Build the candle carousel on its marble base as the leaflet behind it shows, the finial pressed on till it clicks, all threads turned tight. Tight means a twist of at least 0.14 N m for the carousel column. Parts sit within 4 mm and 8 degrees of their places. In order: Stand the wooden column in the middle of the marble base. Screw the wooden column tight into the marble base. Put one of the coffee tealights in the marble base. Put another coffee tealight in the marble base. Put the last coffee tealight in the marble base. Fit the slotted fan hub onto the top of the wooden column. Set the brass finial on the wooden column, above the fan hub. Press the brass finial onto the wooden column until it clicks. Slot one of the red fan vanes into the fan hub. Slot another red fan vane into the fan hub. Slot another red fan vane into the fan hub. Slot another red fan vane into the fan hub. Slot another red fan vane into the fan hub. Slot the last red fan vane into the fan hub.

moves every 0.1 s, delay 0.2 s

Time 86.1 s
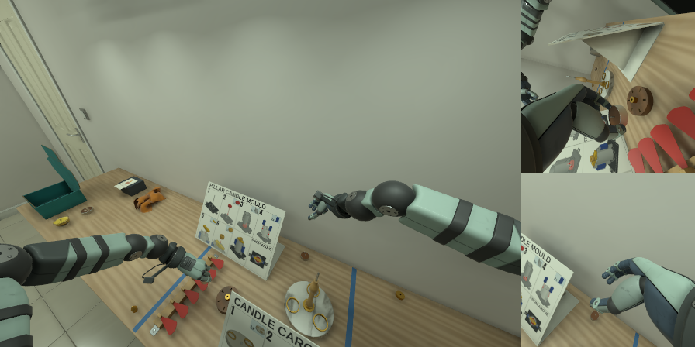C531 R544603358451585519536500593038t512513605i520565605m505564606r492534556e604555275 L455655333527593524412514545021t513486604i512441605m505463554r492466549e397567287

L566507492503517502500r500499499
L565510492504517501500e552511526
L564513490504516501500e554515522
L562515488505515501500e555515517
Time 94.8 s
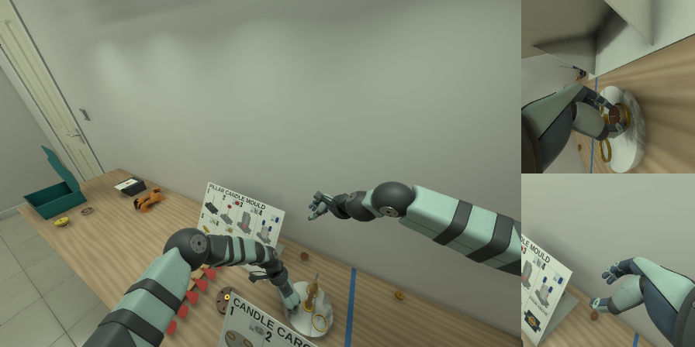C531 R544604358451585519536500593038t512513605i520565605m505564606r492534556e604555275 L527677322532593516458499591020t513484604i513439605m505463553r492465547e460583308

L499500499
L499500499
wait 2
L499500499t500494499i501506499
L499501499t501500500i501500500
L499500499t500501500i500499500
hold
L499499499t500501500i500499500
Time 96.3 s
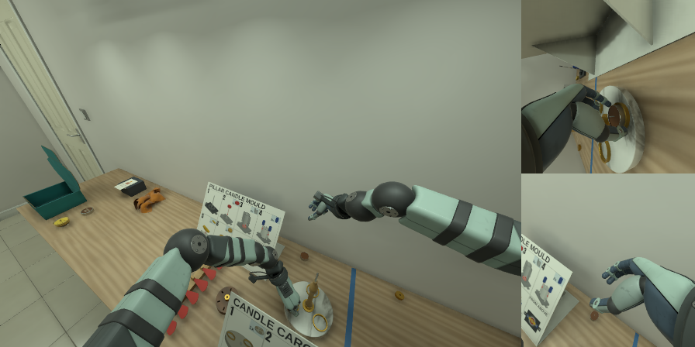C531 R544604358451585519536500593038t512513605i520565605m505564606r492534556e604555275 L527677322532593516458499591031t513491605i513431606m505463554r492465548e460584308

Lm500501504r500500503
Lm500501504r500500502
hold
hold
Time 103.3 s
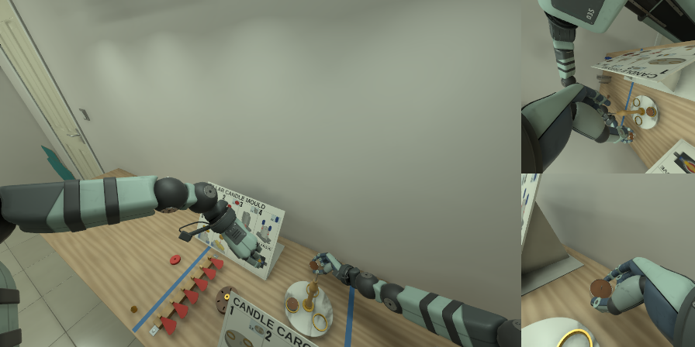C531 R555669347431571514515495599020t512515604i513560605m505537553r492534548e614594268 L493604320525593526429499571032t513492605i513430605m505464562r492466555e413537284

R489507475495496490500
R494506485498498495500r500501499
R497503492
R499501496
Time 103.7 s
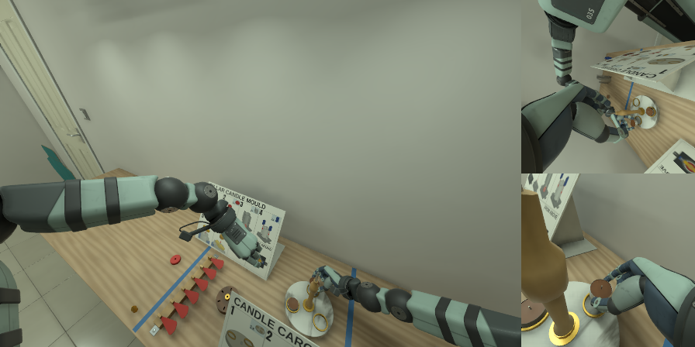C531 R552671335442582505509500600021t512516604i513561605m505538553r492535548e616590267 L493604320525593526429500571032t513492605i513430605m505464562r492466555e413537284

hold
hold
hold
R499503498e500505499
R499506496
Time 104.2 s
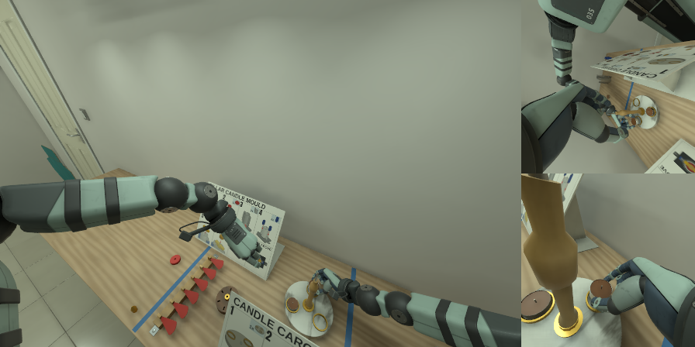C531 R551672334443582505508500600021t512516604i513561605m505538553r492536547e616590267 L493604320525593526429499571032t513492605i513430605m505464562r492466555e413537284

R500505496
R500502499
hold
R499500499
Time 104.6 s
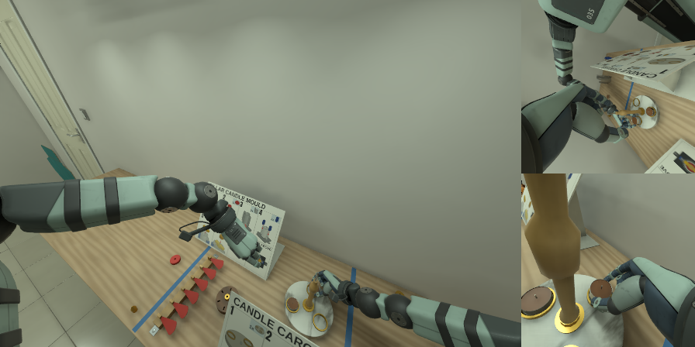C531 R551674334443582505508500600021t512516604i513561605m505538553r492536547e616591266 L493604320525593526429499571032t513492605i513430605m505464562r492466555e413537284

hold
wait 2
R499500500
hold
R499502500
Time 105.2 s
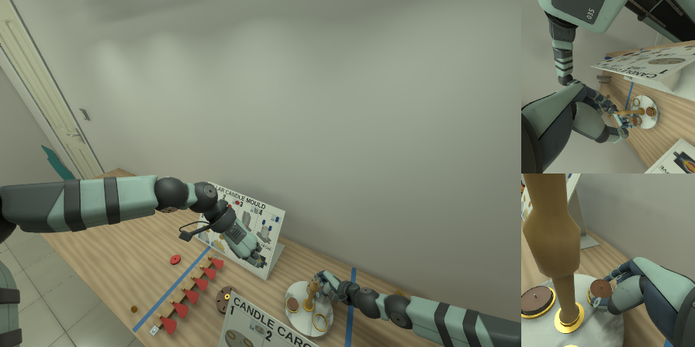C531 R551674334443582505508500600021t512516604i513561605m505538553r492536547e616592266 L493604320525593526429499571032t513492605i513430605m505464562r492466555e413537284

R500504500
R500505499499500500500
R500505499
R499504499
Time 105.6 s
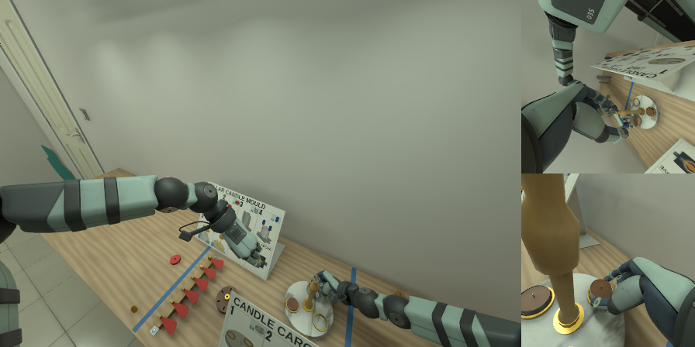C531 R551676334443582504508500600021t512516604i513561605m505538553r492536547e615592267 L493604320525593526429499571032t513492605i513430605m505464562r492466555e413537284

R499502499
hold
hold
hold
R499501499t501509499i501491498
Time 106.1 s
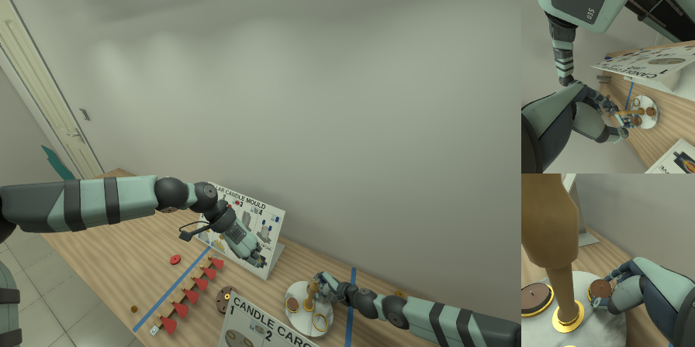C531 R551677334443582504508501600021t512515604i513560605m505538553r492536547e615593267 L493604320525593526429499571032t513492605i513430605m505464562r492466555e413537284

Rt500503500i500497500
Rt500499500i500501500
hold
R500500499i500502500
Rt500500499i500502500
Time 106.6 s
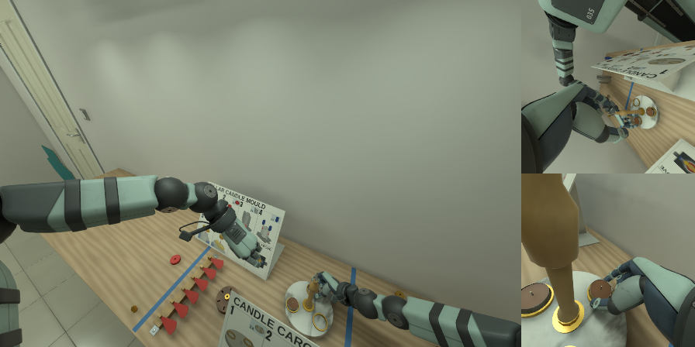C531 R551677334443582504508500600023t512513605i513561605m505538553r492536547e615593268 L493604320525593526429499571032t513492605i513430605m505464562r492466555e413537284

Rt500497500i500503500
Rt500493500i500508500m500499503r500499502
Ri500508500m500499506r500499504
R499499499t501497500m500499506r500499504
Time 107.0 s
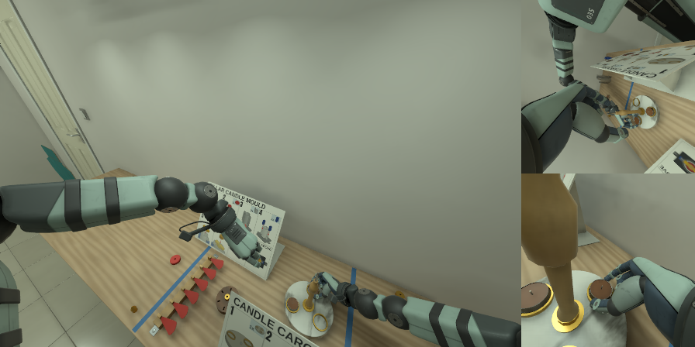C531 R551677334443582504508501600028t512511604i513565605m505537553r492536547e615593267 L493604320525593526429499571032t513492605i513430605m505464562r492466555e413537284

Ri500502500m500500505r500499505
R500498499t501500500i500501500m500500504r500499505
R504491498500500499500t500496500i500504500
R511485495499501497500t500494500i500506500m500500502
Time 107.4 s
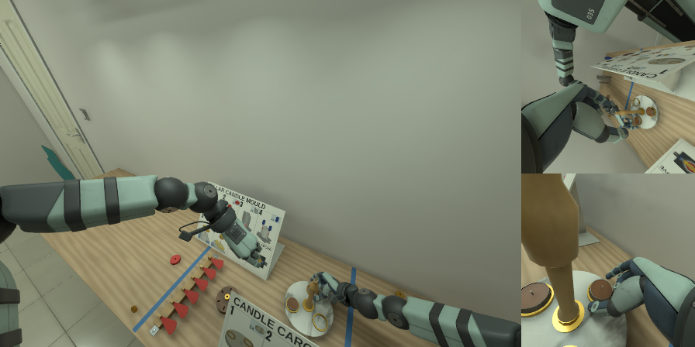C531 R551677334443582504508501600033t513508604i513571605m505536560r492534553e615593267 L493604320525593526429499571032t513492605i513430605m505464562r492466555e413537284

R523485489497502492500
R536488483496503487500
R547490478494504482500
R553491475493505479500
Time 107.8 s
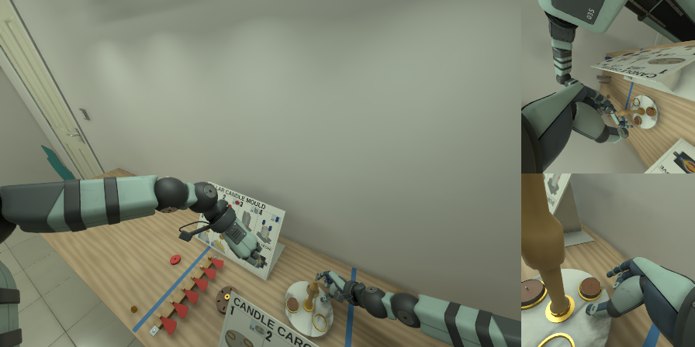C531 R560672330452587503511503599041t513502604i513576605m505536562r492534555e619587261 L493604320525593526429499571032t513492605i513430605m505464562r492466555e413536284

R554492474493504478500e512487474
R555494473493504478500e510493474
R555495473494504478500
R555497472494504478500
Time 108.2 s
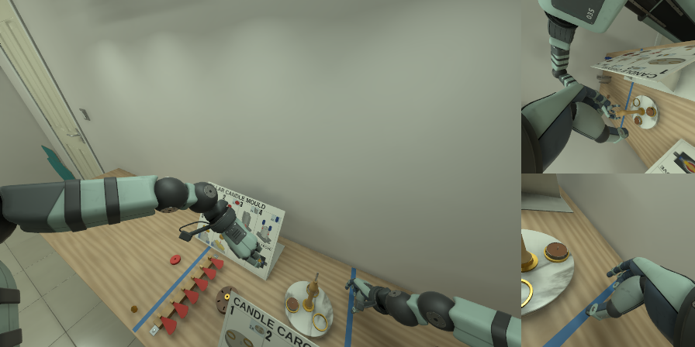C531 R581669321476597497518507598042t513502604i513577605m505536562r492534555e623582253 L493604320525593526429499571032t513492605i513430605m505464562r492466555e413537284

R555498470495504478500
R554499468496504479500
R553500466497504480500
R552500466499503481500
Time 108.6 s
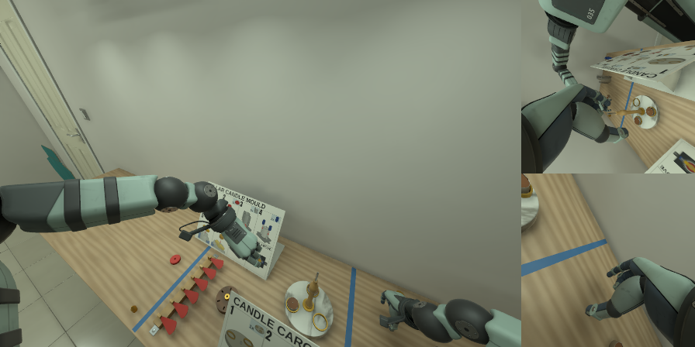C531 R607668308509599490527507596042t513502604i513577605m505536562r492534555e627581237 L493604320525593526429499571032t513492605i513430605m505464562r492466555e413536284

R546499468500503484500
R538499471500502488500
R527498478500502492500e497506470
R519497484500501495500
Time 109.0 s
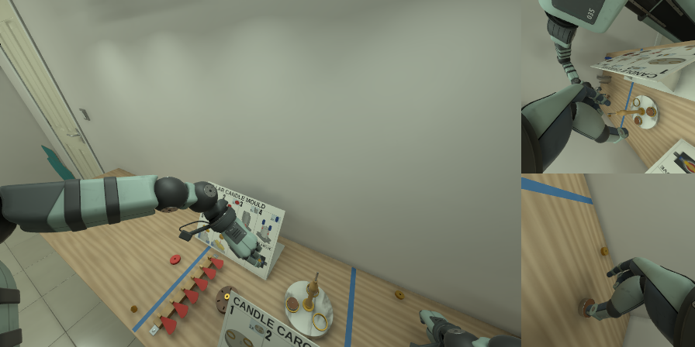C531 R626668296529595488532502595042t513502604i513577605m505536562r492534555e627586223 L493604320525593526429499571032t513492605i513430605m505464562r492466555e413537284

R511497491500500497500
R505498496
R501499498
hold
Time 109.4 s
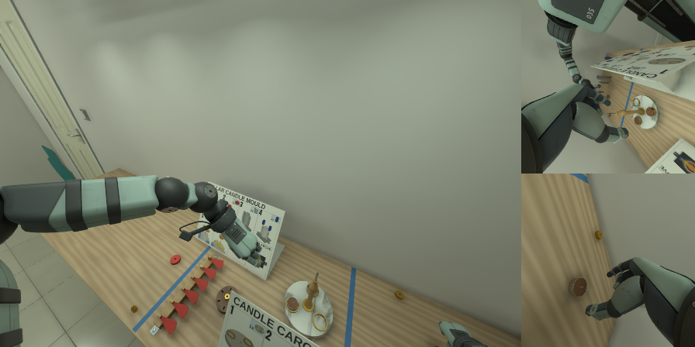C531 R633668291535593488533500595042t513502604i513577605m505536562r492534555e626588212 L493604320525593526429499571032t513492605i513430605m505464562r492466555e413537284

hold
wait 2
R499506499500501499500t500504500i500498500
R500515499t500507500i500495500
R500522500i500495500
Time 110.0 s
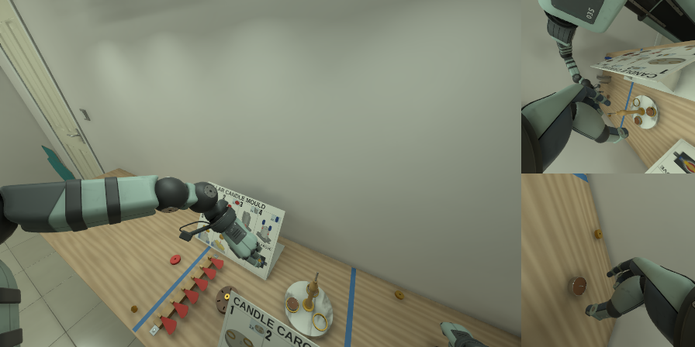C531 R634668291535593488533500595042t513502604i513577605m505536562r492534555e626589212 L493604320525593526429499571032t513492605i513430605m505464562r492466555e413537284

R500524501t500505500i500495500
R501522501t500504500i500495500
R501518501i500495500
R500513500t500504500i500495500
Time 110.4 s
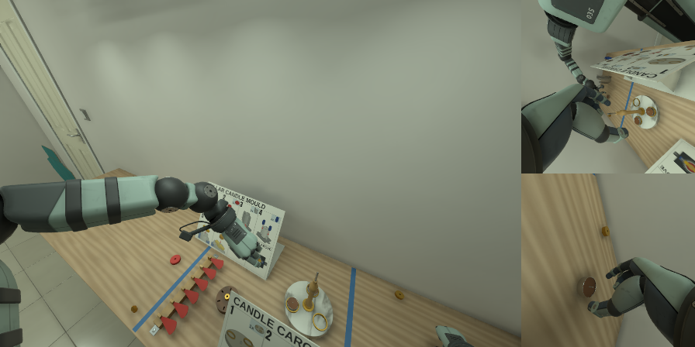C531 R634677291536592487534500594032t513509604i513571605m505536562r492534555e627587220 L493604320525593526429499571032t513492605i513430605m505464562r492466555e413537284

R500508500i500495500
R500504499t500504500i500495500
Rt500504500i500495500
Rt500504500i500495500
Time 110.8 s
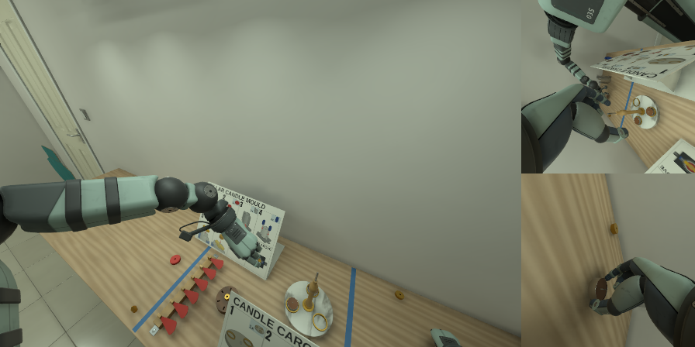C531 R635683291536593487534500594025t513513604i513565605m505536562r492534555e628586225 L493604320525593526429499571032t513492605i513430605m505464562r492466555e413537284

Rt500499500i500499500
Rt500504500i500495499
Rt501509499i501491498m500500498r500500498
Rt501512498i501489498m500500497
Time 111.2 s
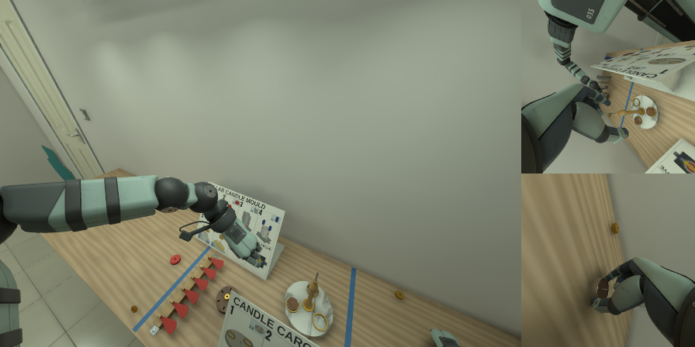C531 R635683291536593487534500594023t512514604i513562605m505536562r492534555e628586225 L493604320525593526429499571032t513492605i513430605m505464562r492466555e413537284

Rr500500497
R498497499500499500500t501512498i502489498m500500497
R498492499500497500500i501488498m500500497r500500498
R496487500500493500500r500500498
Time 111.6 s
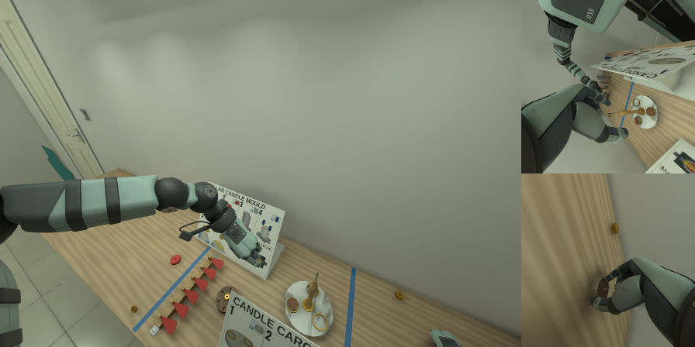C531 R635683291536593487533500594020t513516604i513561605m505536559r492534552e627587224 L493604320525593526429499571032t513492605i513430605m505464562r492466555e413537284

R489484501500485500500m500500497r500500498
R479482504499477501500
R469482506499471502500m500500498r500500498
R461481509499467502500m500500498
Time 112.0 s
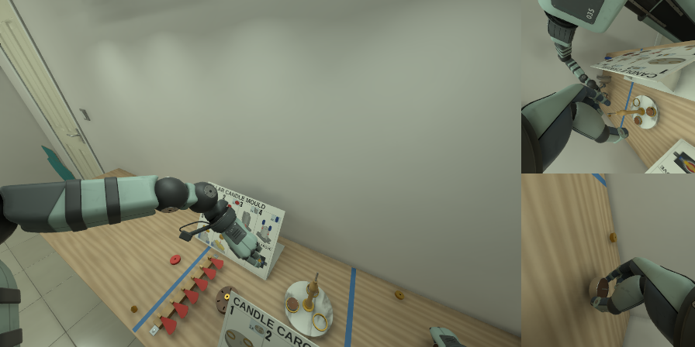C531 R632678292537593493519500598020t513516604i512561605m505536556r492534550e627587218 L493604320525593526429499571032t513492605i513430605m505464562r492466555e413537284

R455482510499465501500
R452484511499465500500t500512498m500501498r500501499
R449487511499464500500
R448489511499464501500
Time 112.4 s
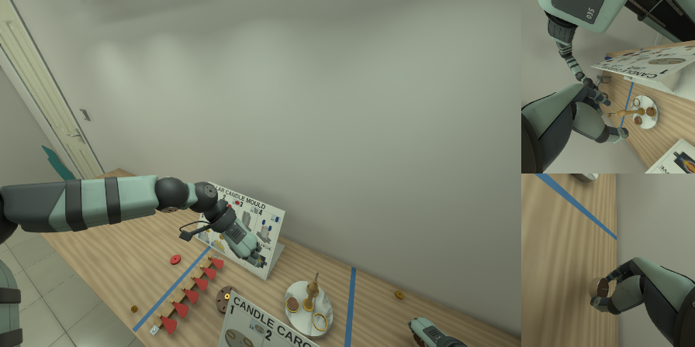C531 R615671297535593508472502596020t513516604i512561605m505537554r492534549e626588211 L493604320525593526429499571032t513492605i513430605m505464562r492466555e413537284

R447491511500465501500r499501499
R446493511501465500500
R445496510501465500500
R444499510501464500500
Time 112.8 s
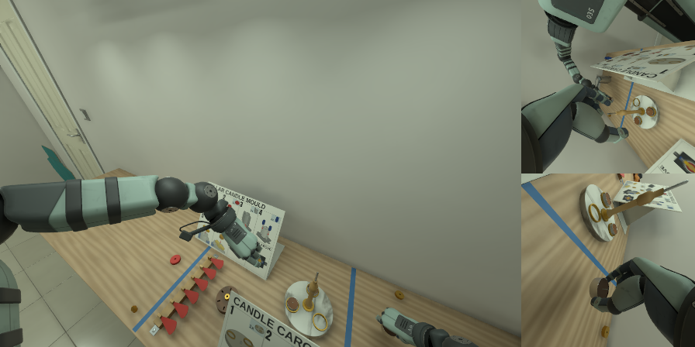C531 R591666303524593526424502565021t512516604i512561605m505537553r491535548e627586221 L493604320525593526429499571032t513492605i513430605m505464562r492466555e413537284

R443502510501464501500
R444505509501465501500
R450508507501469501500
R456509505502473501500e484502549
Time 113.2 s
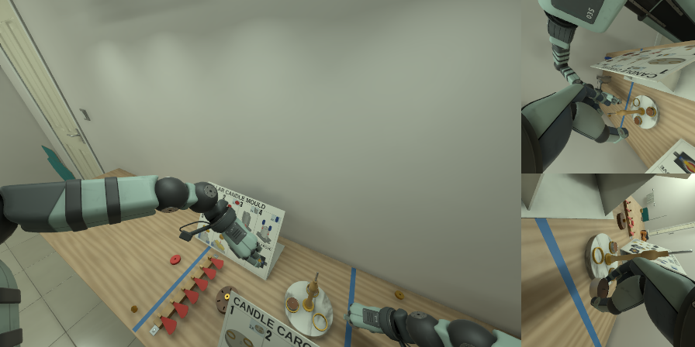C531 R567667307508593536402501519021t512516604i512561605m505537553r491535547e626582244 L493604320525593526429499571032t513492605i513430605m505464562r492466555e413537284

R465509502501479501500
R475507501501485501500
R485505501500491501500
R493503500500495500500
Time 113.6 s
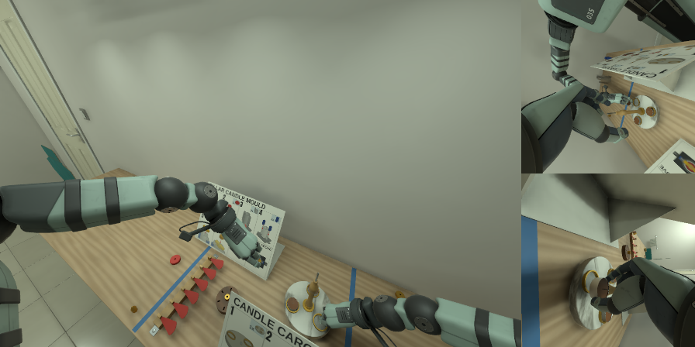C531 R553671309495593537401500489021t512516604i512561605m505537553r491535547e621582257 L493604320525593526429499571032t513492605i513430605m505464562r492466555e413537284

R497500500
R499499499
hold
hold
